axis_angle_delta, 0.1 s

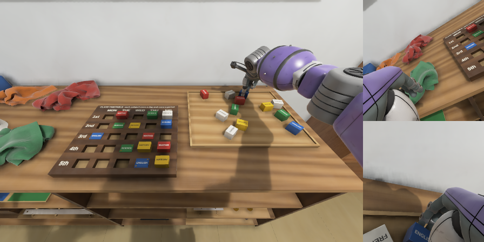R 716 -439 840, 0 0 -100, 70 -71 0, 25, tips 15 26 124, 24 66 125, 7 67 125, -10 40 63. L 300 474 993, 0 0 -100, -100 0 0, 96, tips 15 12 123, 21 -106 124, 4 -106 125, -13 -107 122. Base. Head -10 44. Camera 194 -15 1208, 70 -13 -70, -18 -98 0

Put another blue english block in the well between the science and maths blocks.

right position: 0.0 0.3 2.7; rotation: 0.02 -0.19 0.98 0.2; gripper: 1.1; thumb: 0.2 1.5 -0.4; index: -0.1 -0.8 -0.3; middle: -0.1 -0.8 -0.3; ring: 0.0 0.0 -0.2
left position: 0.0 0.0 0.0; index: 0.0 0.0 0.0
base: 0.0 0.0 0.0
